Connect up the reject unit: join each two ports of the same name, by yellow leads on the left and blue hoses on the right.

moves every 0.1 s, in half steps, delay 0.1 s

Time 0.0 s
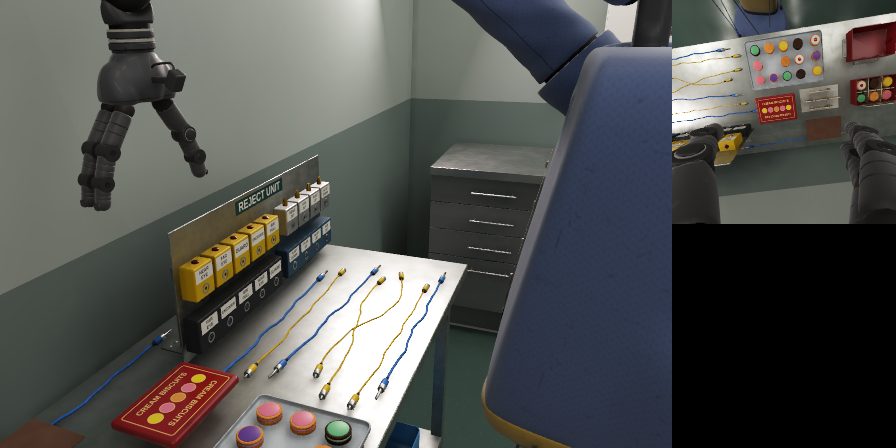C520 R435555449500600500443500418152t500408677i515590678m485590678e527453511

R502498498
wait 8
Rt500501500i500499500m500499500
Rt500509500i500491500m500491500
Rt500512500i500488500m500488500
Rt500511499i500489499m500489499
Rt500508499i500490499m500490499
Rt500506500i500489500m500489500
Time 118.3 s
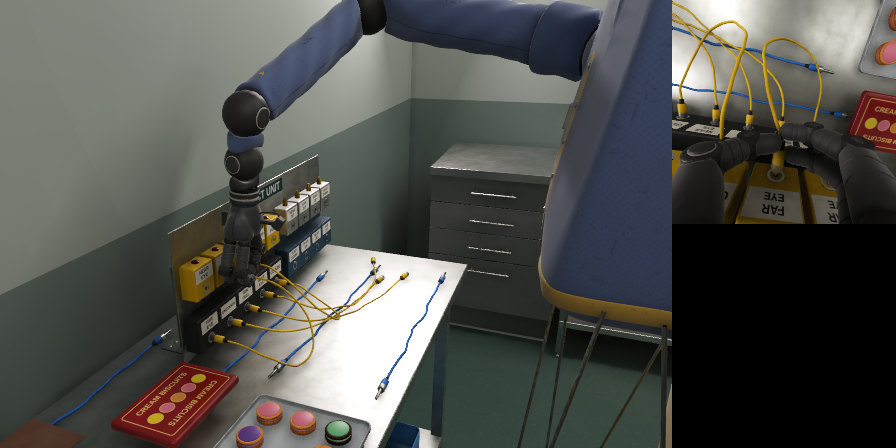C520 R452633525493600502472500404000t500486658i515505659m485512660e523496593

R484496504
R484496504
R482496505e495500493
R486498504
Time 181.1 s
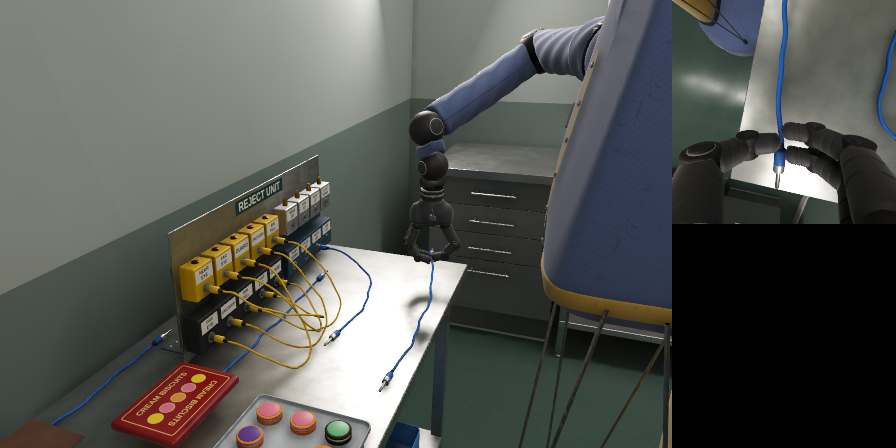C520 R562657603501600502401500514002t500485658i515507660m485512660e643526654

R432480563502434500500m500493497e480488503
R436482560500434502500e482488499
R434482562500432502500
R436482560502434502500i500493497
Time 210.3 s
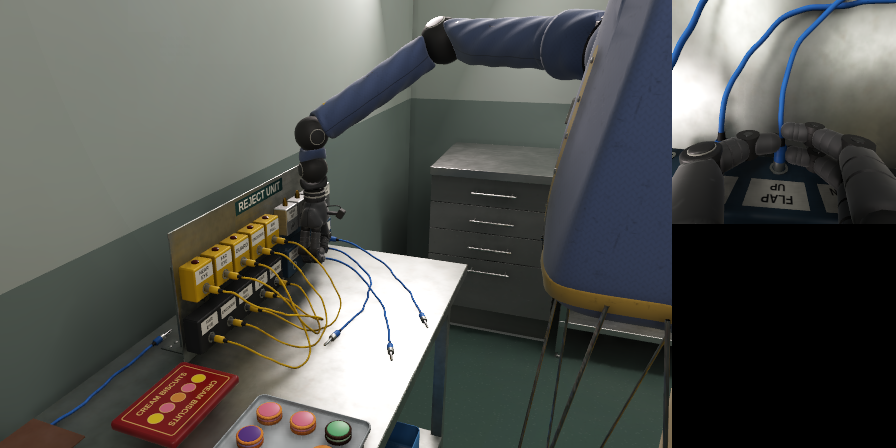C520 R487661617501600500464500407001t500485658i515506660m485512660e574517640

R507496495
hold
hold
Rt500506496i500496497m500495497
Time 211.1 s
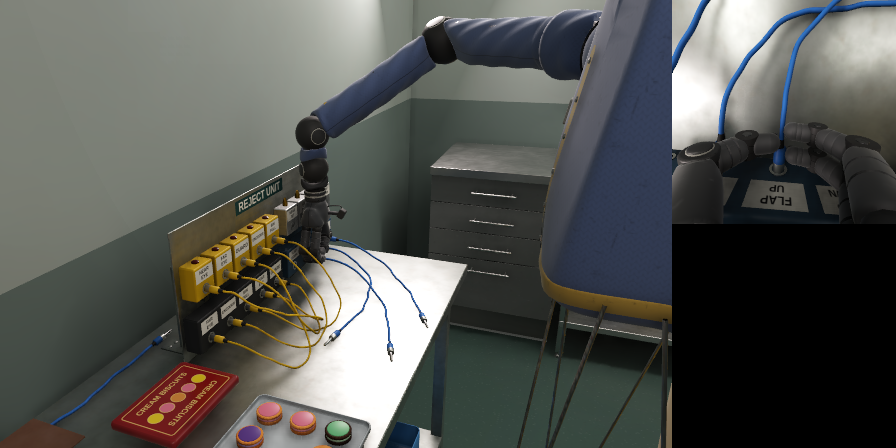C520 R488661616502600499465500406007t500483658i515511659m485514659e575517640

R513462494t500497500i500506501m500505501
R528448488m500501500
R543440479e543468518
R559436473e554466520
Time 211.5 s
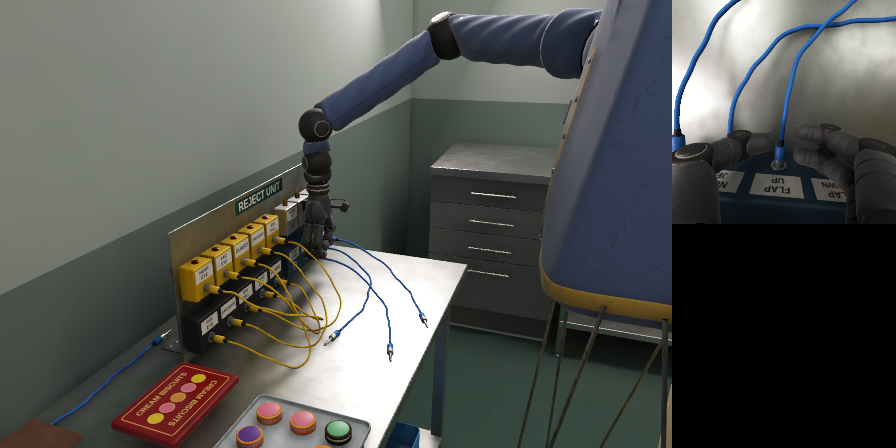C520 R491655615501600500465500406024t500476658i515522660m485523660e580513642

R564434470500500500500e558468520
R564428470e561466519
R564422470
R562418471
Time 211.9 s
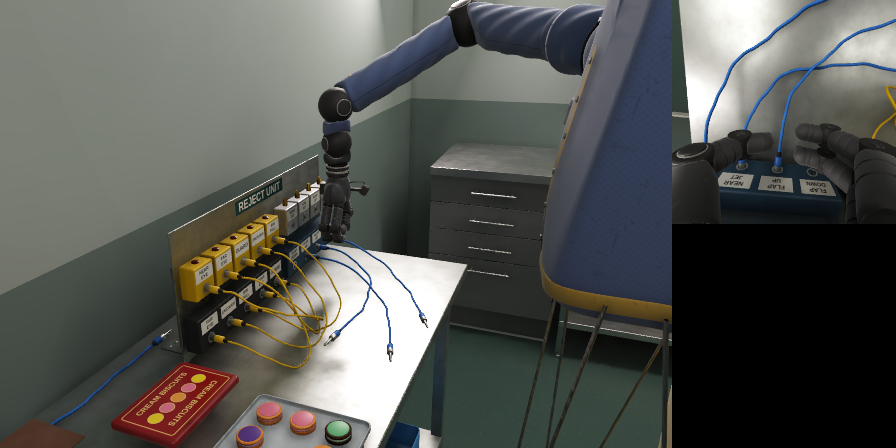C520 R504641609500600500465500406024t500476658i515522660m485523660e593505646

R561414473500500498500
R559412473e558468510
R557416473e556468508
R545430477500500500500e547476505
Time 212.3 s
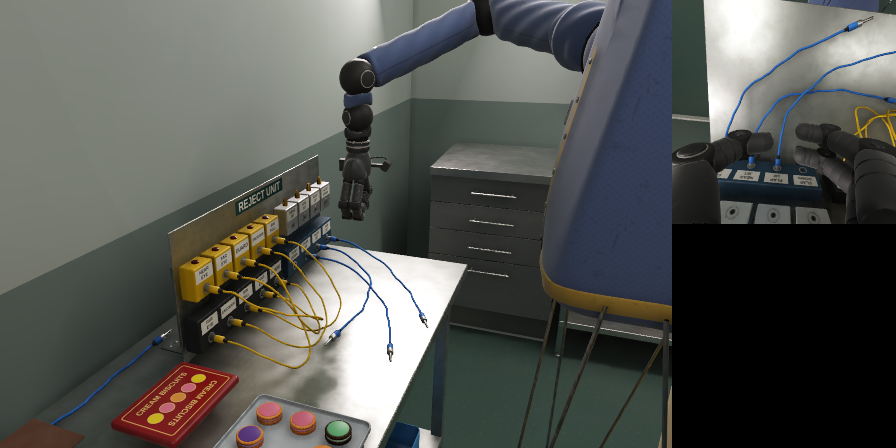C520 R517623604500600500465500406024t500476658i515522660m485523660e607498649

R534450483
R519472489
R505490495
hold
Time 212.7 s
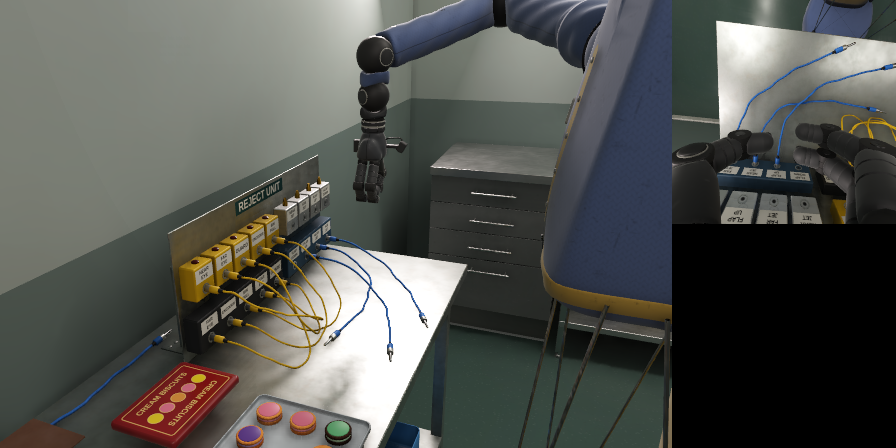C520 R525612601499600500465500406024t500476658i515522660m485523660e615494650

hold
B500501500
B500509500
B500524500
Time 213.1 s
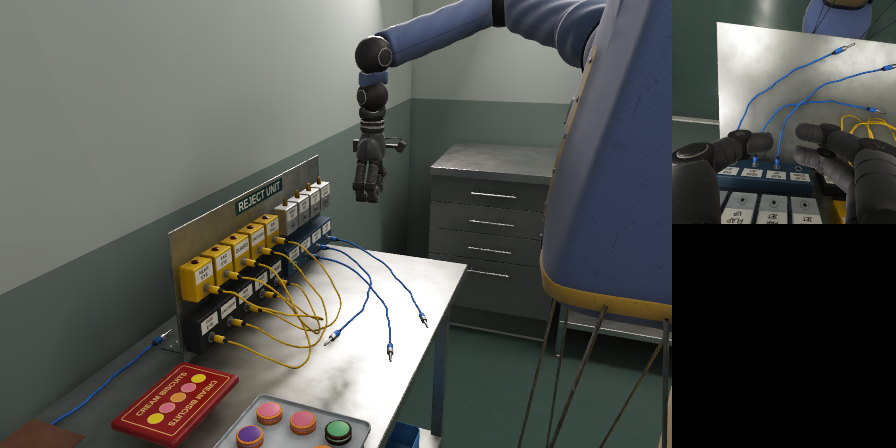C520 R525613601500600500465500406024t500476658i515522660m485523660e614494650

B500539500
B500548499
B500550499
B500546500
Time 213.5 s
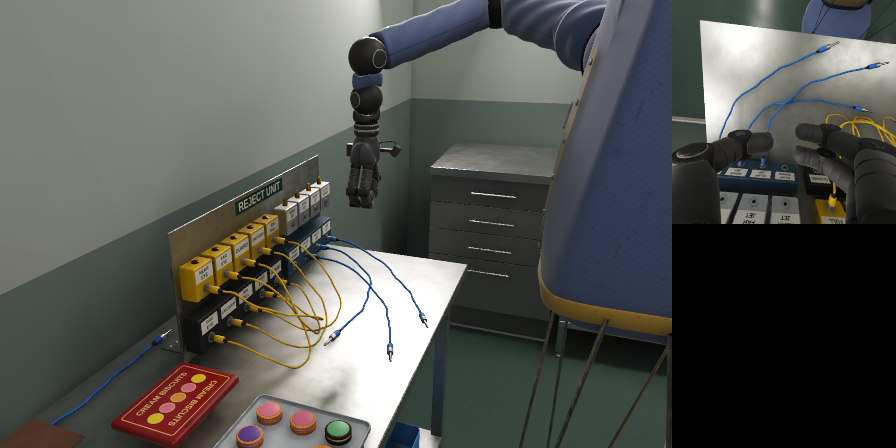C520 R519613587500600500465500406024t500476658i515522660m485523660e608494636

B500535500
B500518500
hold
hold
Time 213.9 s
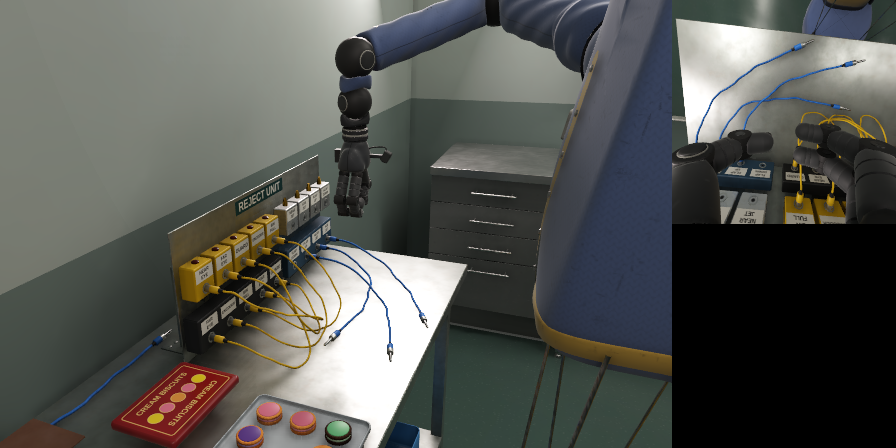C520 R513612573500600501465501406024t500476658i515522660m485523660e604495623

hold
hold
hold
hold
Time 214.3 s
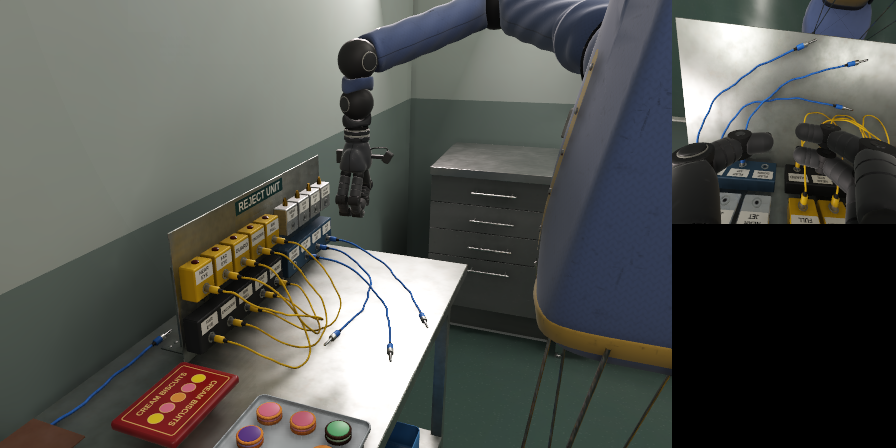C520 R514613575499600500465499406024t500476658i515522660m485523660e603494623

hold
hold
hold
R480484487502500500500
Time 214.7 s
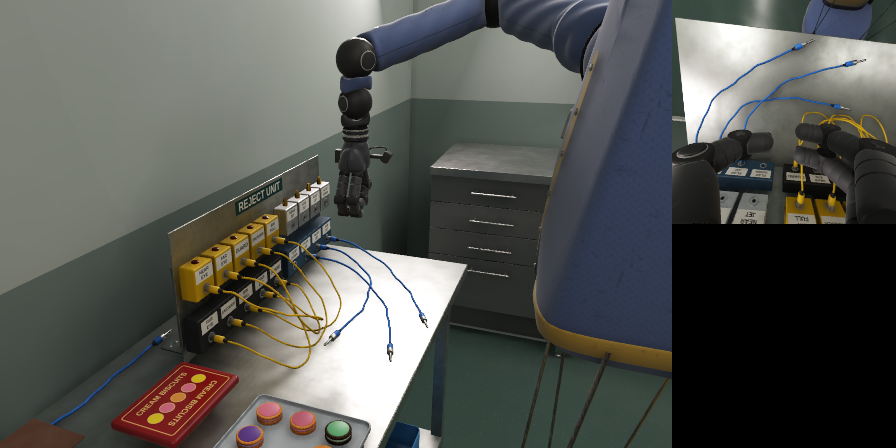C520 R514613574500600500465500406024t500476658i515522660m485523660e603494623

R456470474
R432456462504500499500
R417448456506502499500e410450463
R408442453506502499500e402430450
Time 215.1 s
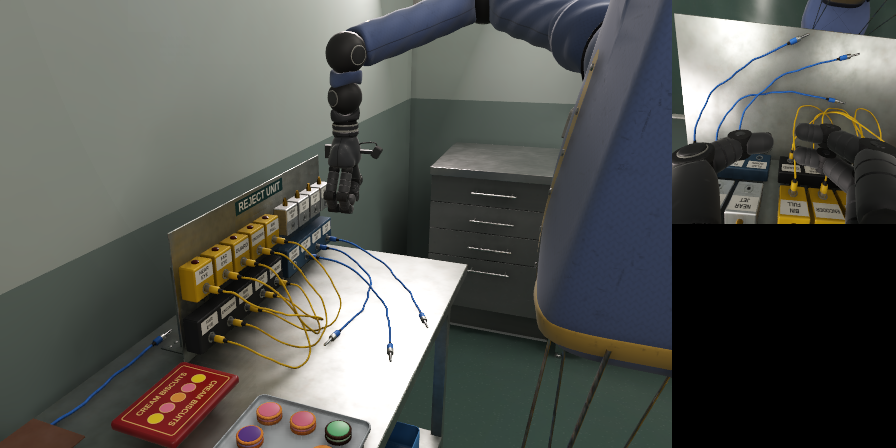C520 R505608570500600501465501406024t500476658i515522660m485523660e593490620

R408440455506500499500e408438449
R410442455506500499500e408456451
R410450453506502499500e410466451
R408460451e409472445
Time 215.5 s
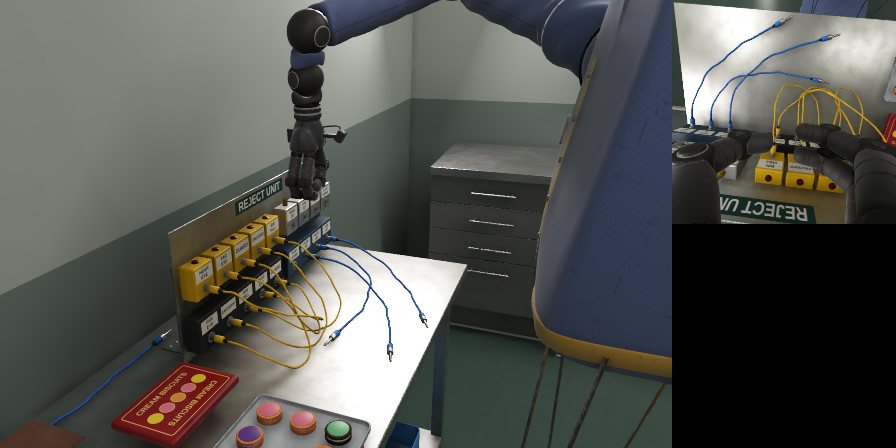C520 R485596561501600506464506407024t500476658i515522660m485523660e572477609

R402464450504500501500e408476439
R399472448506500501500
R399478448506500501500
R399480448506502501500
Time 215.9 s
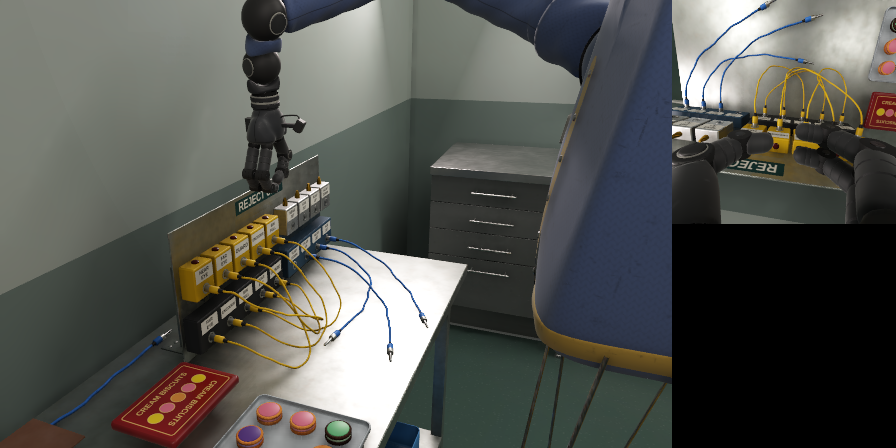C520 R464588551502600509463509407024t500476658i515522660m485523660e551471595

R400480450506502501500e409494420
R399482448506500501500e410494414
R399482446506500501500e412500410
R397482447506500501500e415506405
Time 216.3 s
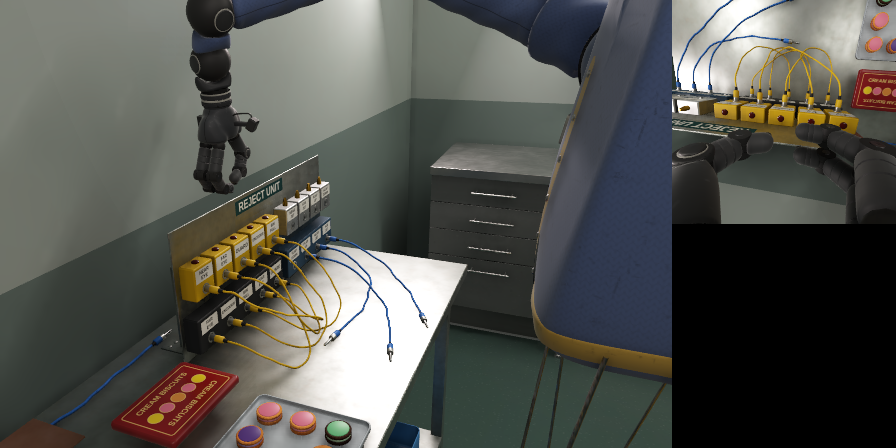C520 R442585540503599513462513408024t500476658i515522660m485523660e532469578

R399482448506500501500e421508401
R399482448506500501500
R399482448506502501500
R400484450506502501500
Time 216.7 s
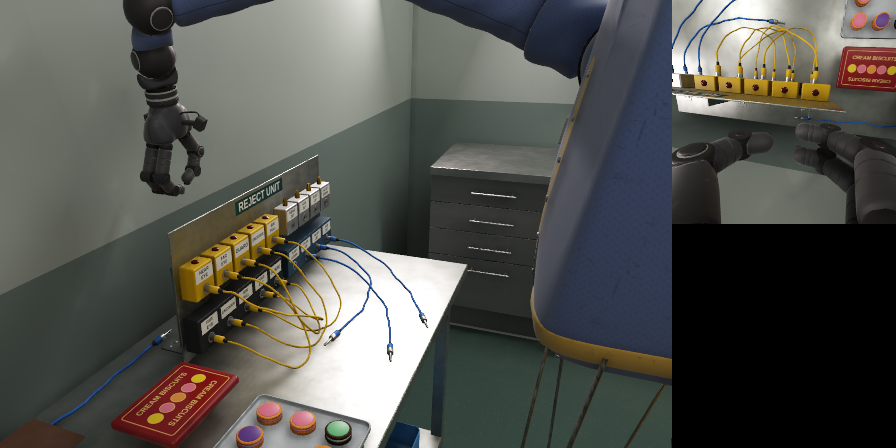C520 R419581530503599516462516409024t500476658i515522660m485523660e514469556

R404492452506500501500e428528371
R423528459507500503500e440528382
R447566471e454532406
R474596486e464552449
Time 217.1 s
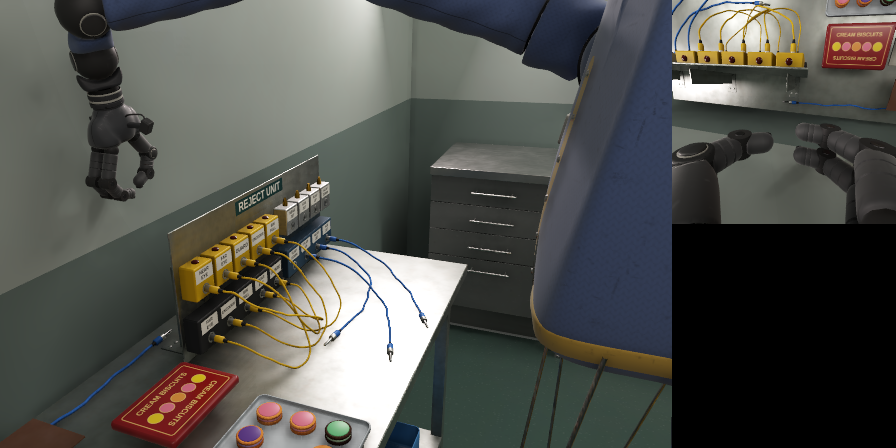C520 R399582520504598520461520410024t500476658i515522660m485523660e500474530

R493606497e474568492
R505618503
R505616503
R504614499
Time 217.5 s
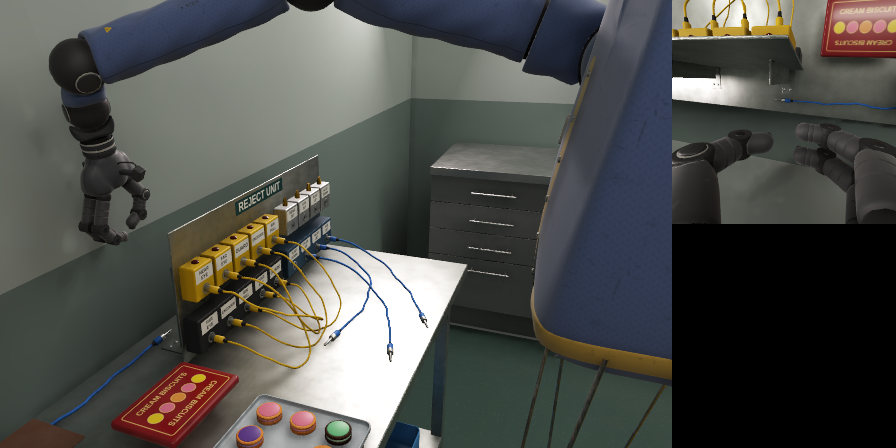C520 R395604518504598521461521410024t500476658i515522660m485523660e494486525

R503612495
R505612495
R503610495
R504602497
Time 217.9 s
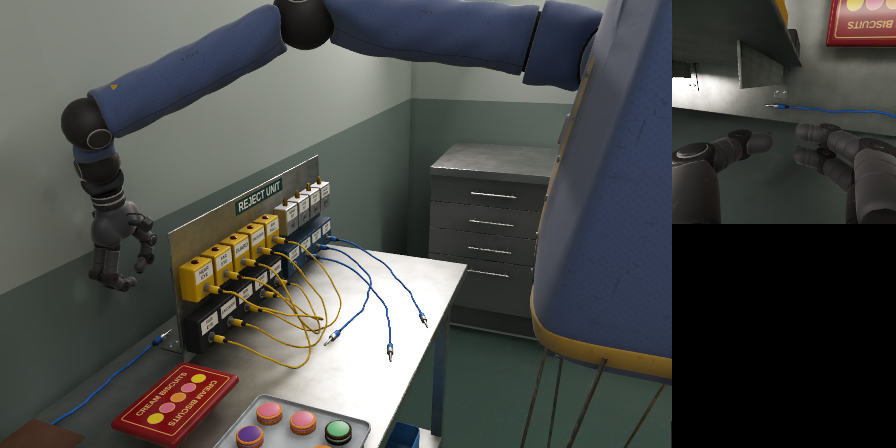C520 R395629518504598521461520410024t500476658i515522660m485523660e491502525

R502592498e490592487
R502582498e492590487
R504574497
R504558497
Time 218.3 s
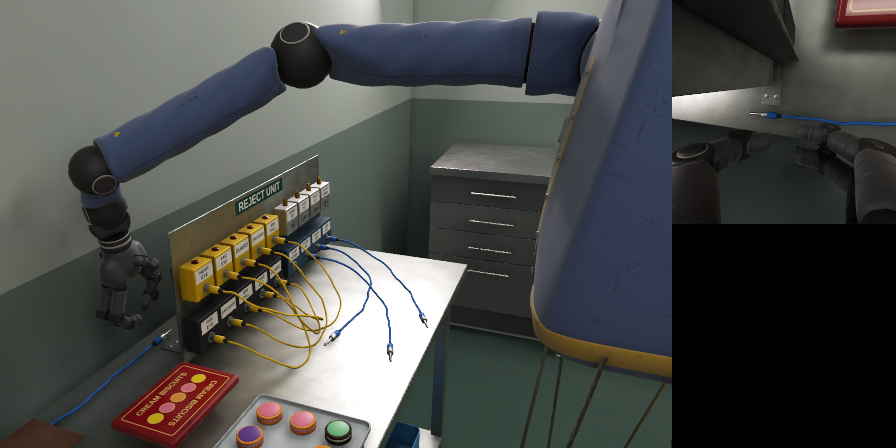C520 R395650518504598521461520410024t500476658i515522660m485523660e489520524

R502544498
R504528497e496548486
R504514497e499542490
R502502498e497526490
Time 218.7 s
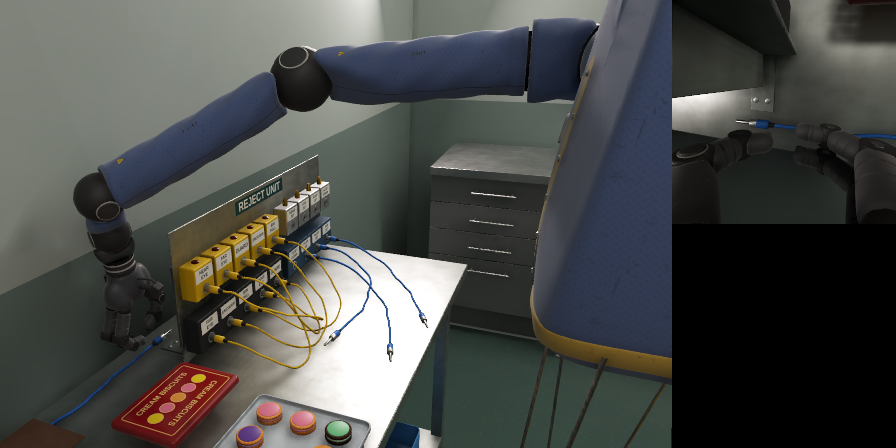C520 R395661518503598521461520410024t500476658i515522660m485523660e489529522

hold
hold
hold
hold
